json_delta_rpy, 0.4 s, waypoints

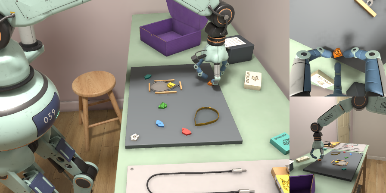R 587 287 34, 0 0 -100, -25 97 0, 33, tips 0 -24 133, 21 12 133, -21 12 133. Base. Camera 559 -568 570, -22 78 -59, 97 23 -6

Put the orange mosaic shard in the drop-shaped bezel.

{"arm": {"position": {"x": 1.5, "y": -0.2, "z": -22.7}, "thumb": {"thumb_x": 0.0, "thumb_y": -0.6, "thumb_z": 0.0}, "index": {"index_x": 0.0, "index_y": 0.1, "index_z": -0.1}, "middle": {"middle_x": 0.1, "middle_y": -0.5, "middle_z": -0.1}}}
